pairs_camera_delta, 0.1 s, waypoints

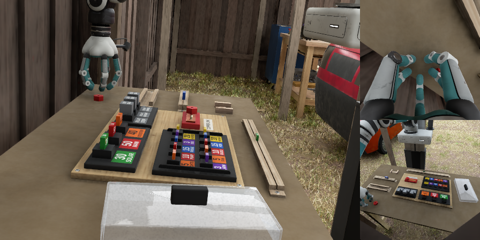R -248 -108 1301, -8 96 26, -19 24 -95, 41, tips 0 -29 147, 27 -9 146, 17 23 146, -17 23 147, -28 -9 146. Base. Camera 1153, 8 -96 -26

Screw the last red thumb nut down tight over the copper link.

position x=+1 y=-14 z=-4 rotation rx=+0.1 ry=+0.4 rz=+0.4 thumb thumb_x=+0 thumb_y=+0 thumb_z=+0 index index_x=-1 index_y=+0 index_z=+0 middle middle_x=+0 middle_y=+0 middle_z=+0 ring ring_x=+0 ring_y=+0 ring_z=+0 little little_x=+0 little_y=+0 little_z=+0 | base forward=+0 left=+0 turn_left=+0.0
